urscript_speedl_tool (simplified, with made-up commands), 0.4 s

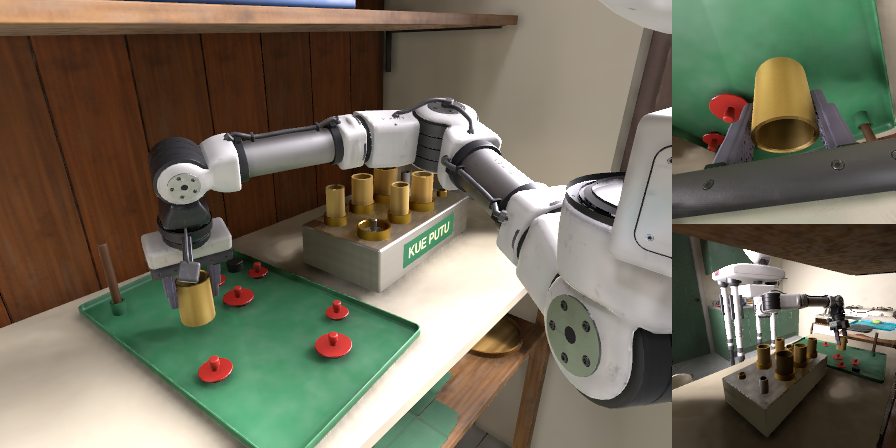R -230 352 564, -16 95 28, -86 1 -52, 51. Base. Camera 420, -1 40 92, 100 3 0

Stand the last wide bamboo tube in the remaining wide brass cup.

speedl(in_tool([0.031, -0.185, -0.108, 0.00, 0.00, 0.00]), a=5)
rq_move(159)
set_base([0.000, 0.000, 0.000])
